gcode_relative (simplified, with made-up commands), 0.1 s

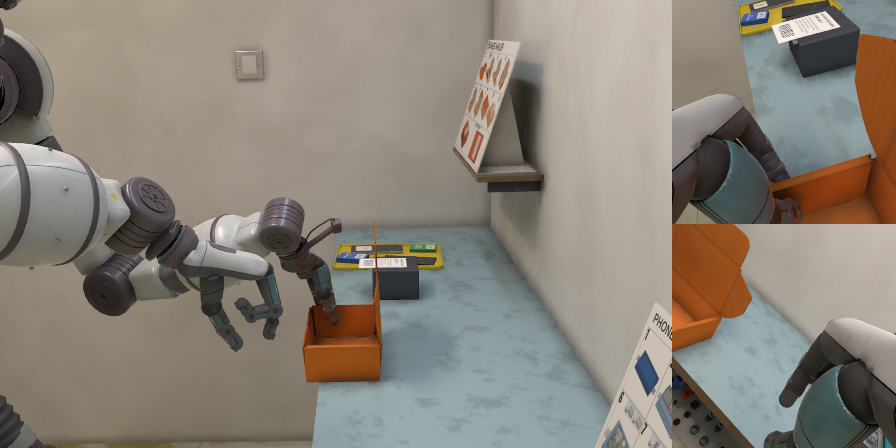R 526 -364 954, 17 1 -98, 97 16 17, 16, tips 22 33 153, 23 84 155, 9 54 93. L 705 68 809, 30 -18 -94, -12 -98 15, 2, tips 23 -40 152, 25 -69 153, 9 -56 78. Base. Camera 504 -1457 1388, 14 96 -24, 99 -15 -3

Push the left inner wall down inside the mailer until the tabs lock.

T1 G91 G1 X0.0 Y0.0 Z0.0 A0.0 B0.0 C0.0 S15.9
T2 G91 G1 X0.0 Y-0.2 Z-1.6 A3.2 B-0.6 C-0.1 S0.0
